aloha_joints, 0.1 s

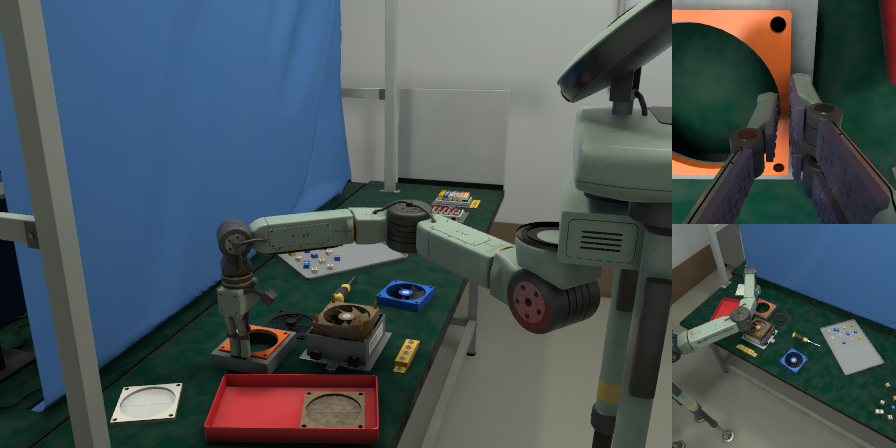R joints 41 94 -92 76 -86 89 -145, 836 -39 49, 0 0 -100, 2 100 0, 7. Torso joints 604. Base. Camera 240 1002 712, 32 -89 -31, -94 -34 -2
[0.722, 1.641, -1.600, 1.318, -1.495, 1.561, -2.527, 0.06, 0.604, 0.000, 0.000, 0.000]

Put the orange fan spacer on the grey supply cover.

[0.722, 1.641, -1.600, 1.318, -1.495, 1.562, -2.527, 0.18, 0.604, 0.000, 0.000, 0.000]
